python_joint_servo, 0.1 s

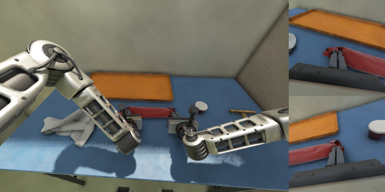R joints 72 39 -122 126 -11 -83 -64, 433 -129 26, 88 6 -48, 4 -100 -4, 2. L joints 91 6 -140 117 -156 97 142, 436 102 25, 86 21 -47, 18 -98 -11, 3. Torso joints 385. Base. Camera 121 4 460, 70 3 -71, 4 -100 0
right.servo_j([1.262, 0.687, -2.130, 2.193, -0.193, -1.451, -1.117])
right.gripper.move(0.002)
left.servo_j([1.590, 0.107, -2.438, 2.038, -2.717, 1.696, 2.476])
left.gripper.move(0.003)
torso.move(0.385)
base.move(0.000, 0.000, 0.000)

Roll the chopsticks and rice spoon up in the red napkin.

right.servo_j([1.264, 0.688, -2.128, 2.193, -0.183, -1.446, -1.119])
right.gripper.move(0.000)
left.servo_j([1.590, 0.107, -2.438, 2.037, -2.717, 1.696, 2.477])
left.gripper.move(0.000)
